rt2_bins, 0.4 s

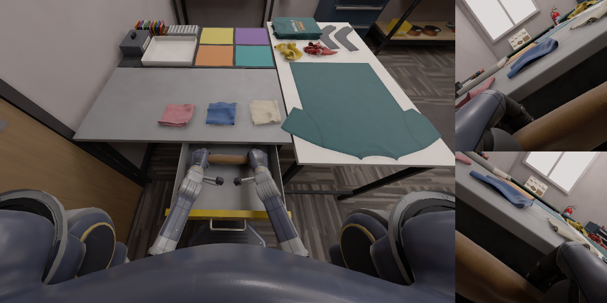R 444 -105 701, 45 10 -89, 89 -1 45, 18, tips 13 26 125, 21 58 127, 5 58 126, -12 58 121, -27 52 110. L 446 94 701, 44 -11 -89, -89 1 -45, 17, tips 15 -28 124, 21 -63 126, 4 -58 125, -13 -53 122, -28 -55 109. Base. Head 0 60. Camera 99 0 1371, 50 0 -87, 0 -100 0

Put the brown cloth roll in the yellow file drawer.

0 76 129 102 128 161 128 248 128 128 128 128 128 128 128 128 128 128 128 128 128 128 128 76 128 102 128 162 129 249 128 128 128 128 128 128 128 128 128 128 128 128 128 128 128 128 128 128 128 128
